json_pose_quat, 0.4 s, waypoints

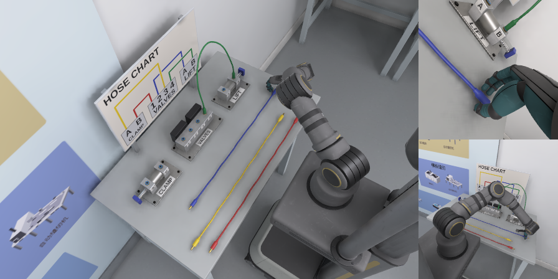R 443 -362 13, 1 -11 -99, 100 -1 1, 26, tips 13 20 104, 20 58 105, 5 59 105. Base. Camera 110 510 1152, 33 -38 -86, -82 -56 -7
{"arm": {"position": [0.443, -0.362, 0.013], "rotation": [0.040, 0.711, 0.701, -0.035], "gripper": 0.026, "thumb": [0.013, 0.020, 0.104], "index": [0.020, 0.058, 0.105], "middle": [0.005, 0.059, 0.105]}, "base": [0.000, 0.000, 0.000]}

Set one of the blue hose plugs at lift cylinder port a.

{"arm": {"position": [0.442, -0.362, 0.008], "rotation": [0.038, 0.711, 0.701, -0.037], "gripper": 0.017, "thumb": [0.013, 0.024, 0.105], "index": [0.020, 0.055, 0.106], "middle": [0.005, 0.053, 0.105]}}
